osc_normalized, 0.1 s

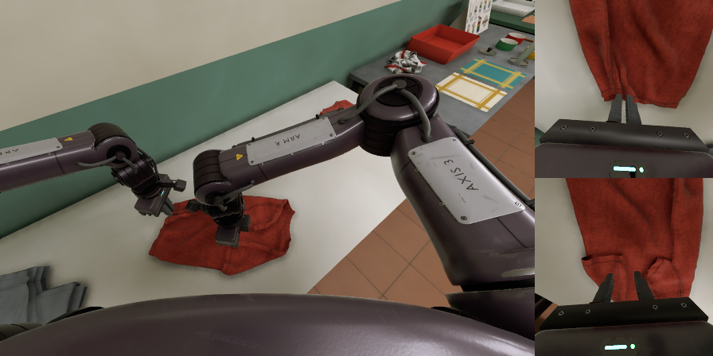R 329 90 73, 0 0 -100, 99 -12 0, 37. L 415 310 60, 1 0 -100, -99 11 -1, 7. Base. Head 0 54. Camera 128 3 637, 58 0 -82, 0 -100 0

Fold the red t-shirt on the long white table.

[0.000, 0.000, 0.000, 0.000, 0.000, 0.000, 0.33, 0.048, -0.012, -0.034, 0.000, 0.000, 0.000, 0.85, 0.000, 0.000, 0.000, 0.000, 0.000]
